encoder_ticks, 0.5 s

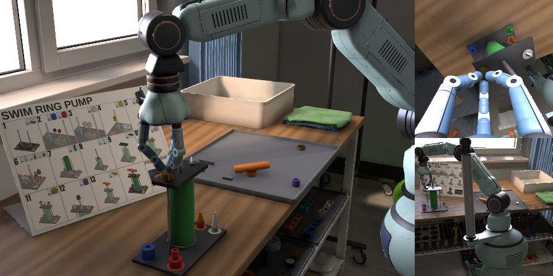R joints -38 31 63 -8 78 -166, 469 347 214, -1 -2 -100, -90 -43 2, 9, tips 0 -12 146, 11 6 146, -11 6 146. Torso joints 144. Base. Camera 119 1156 565, 30 -90 -32, -95 -31 0
1617,2406,2762,1956,2935,158,9,0,-12,146,11,6,146,-11,6,146,144,0,0,2048

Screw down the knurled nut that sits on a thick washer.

1619,2412,2769,1957,2924,180,9,0,-12,146,11,6,147,-11,7,147,144,0,0,2048
